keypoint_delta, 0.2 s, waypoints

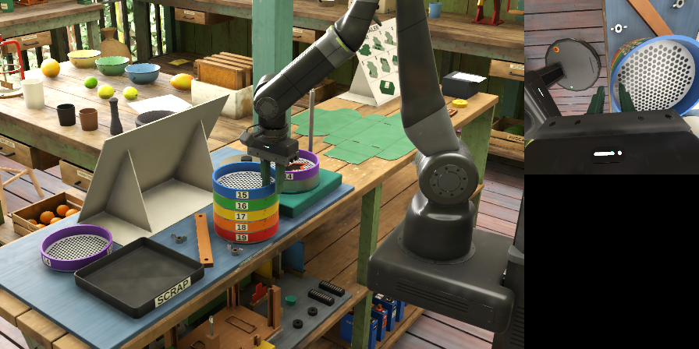R 24 644 1318, 0 100 0, -81 0 59, 25. Camera 796, 0 42 91, 100 0 0

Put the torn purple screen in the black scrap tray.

R500497500500500500500500500
